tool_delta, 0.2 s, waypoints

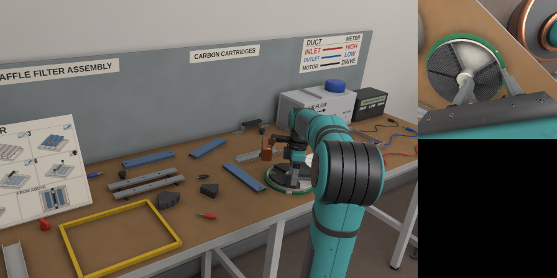R 328 698 1149, -1 100 0, -11 0 -99, 60. Base. Camera 743, 2 44 90, 100 -4 0

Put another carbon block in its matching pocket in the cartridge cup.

R500500502500500500510 B500500500
